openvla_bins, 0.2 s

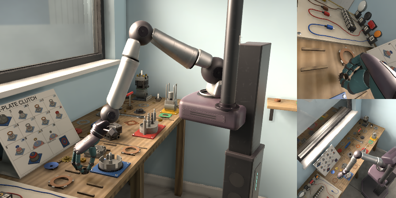R -251 276 1188, -2 97 26, -88 11 -47, 15, tips 16 33 124, 21 62 125, 4 64 126, -13 58 121, -27 60 109. Base. Camera 618, 1 -97 -26

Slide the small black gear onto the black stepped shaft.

137 99 139 122 131 143 2 128 128 128 128 128 128 128 128 128 128 128 128 128 128 128 128 128 128
